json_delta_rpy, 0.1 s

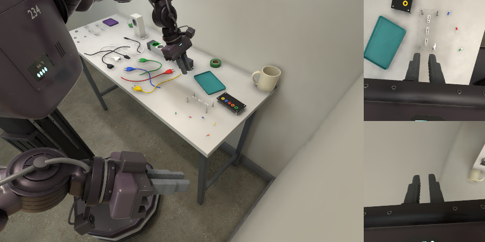R 485 -229 1080, 82 28 -50, -52 74 -43, 15. L 432 282 963, 33 -8 -94, -53 -84 -12, 15. Camera 523 -361 1416, -12 63 -77, 99 13 -5

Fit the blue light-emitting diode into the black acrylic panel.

{"right": {"position": {"x": 1.1, "y": 2.4, "z": -1.1}, "rotation": {"roll": -0.1, "pitch": -1.9, "yaw": 1.3}}, "left": {"position": {"x": 5.5, "y": -8.9, "z": -4.2}, "rotation": {"roll": 0.5, "pitch": 1.2, "yaw": -1.3}}}
